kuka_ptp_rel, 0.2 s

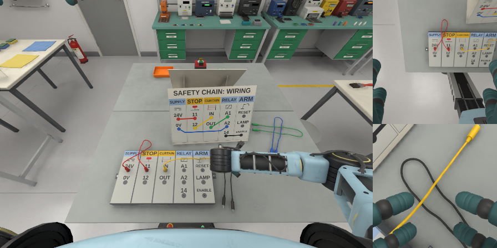R joints 50 42 -91 123 25 -105 -139, 375 -195 933, 35 -41 -84, -76 -65 0, 36, tips 19 -26 110, 19 26 111, -19 27 111, -19 -27 111. L joints 153 24 -138 53 -39 115 -74, 469 271 1467, 0 0 -100, 0 -100 0, 112, tips 19 66 131, 19 -66 131, -19 -66 131, -19 66 131. Torso joints 831. Base. Head 0 53. Camera 128 0 1524, 60 0 -80, 0 -100 0

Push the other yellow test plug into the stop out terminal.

R: PTP_REL {A1 -1.72, A2 1.18, A3 6.34, A4 -3.23, A5 7.04, A6 -0.29, A7 6.62}
R: GRIP(36.1)
